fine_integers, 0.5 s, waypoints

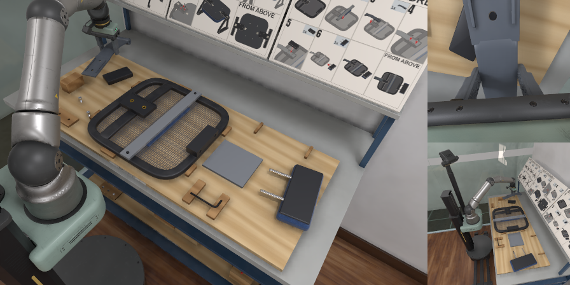R 619 376 852, 8 1 -100, -29 96 -2, 55. Base. Camera -154 -607 1628, 58 34 -74, 55 -83 5
61867,37585,85185,-4451,30286,-82,5542,0,0,0

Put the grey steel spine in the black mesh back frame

54377,28988,85185,-14357,27658,-124,3518,-3,15,-1
